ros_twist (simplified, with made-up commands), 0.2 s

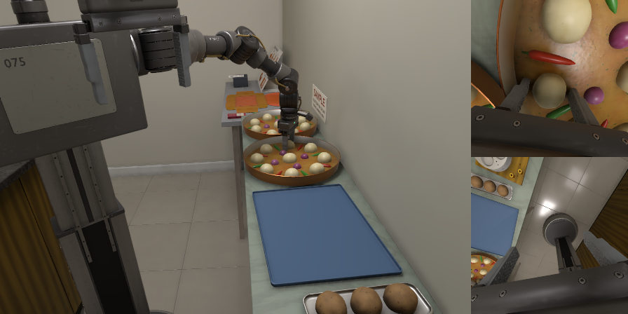R 481 64 487, 0 0 -100, 0 -100 0, 110. L 9 811 20, 0 0 -100, 40 -91 0, 64. Base. Camera 909 -89 578, -74 51 -43, 59 80 -6

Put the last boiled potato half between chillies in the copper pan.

right_twist: {linear: {x: 0.000, y: 0.000, z: 0.000}, angular: {x: 0.00, y: 0.00, z: 0.00}}
right_gripper: {position: 0.110}
left_twist: {linear: {x: 0.000, y: -0.002, z: 0.059}, angular: {x: 0.00, y: 0.00, z: 0.00}}
left_gripper: {position: 0.064}
cmd_vel: {linear: {x: 0.000, y: 0.000}, angular: {z: 0.00}}
